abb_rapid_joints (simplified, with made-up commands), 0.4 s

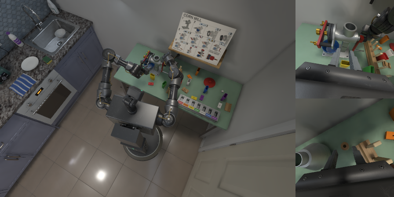R joints 96 -1 -123 42 -62 0 -15, 773 -181 94, 44 -22 -87, -45 -89 0, 46. L joints 111 14 -107 124 -70 -45 2, 575 48 230, 79 -25 -56, -30 -95 1, 28. Torso joints 748. Base. Camera -229 -244 1489, 35 15 -92, 29 -96 -5
T_ROB_R: MoveAbsJ [95.8,-0.6,-123.2,42.0,-62.1,-0.3,-15.4], v10, fine, tool0;
T_ROB_R: g_MoveTo 45.6;
T_ROB_L: MoveAbsJ [111.1,14.1,-107.3,123.9,-69.9,-45.5,1.9], v10, fine, tool0;
T_ROB_L: g_MoveTo 27.8;
Set_torso [748.4];
Set_base [0.0,0.0,0.0];

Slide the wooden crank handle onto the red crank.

T_ROB_R: MoveAbsJ [95.7,-0.6,-123.2,41.9,-61.9,-0.4,-15.3], v10, fine, tool0;
T_ROB_L: MoveAbsJ [111.0,14.0,-107.3,123.7,-69.8,-45.5,1.6], v10, fine, tool0;
Set_base [0.1,0.0,0.0];
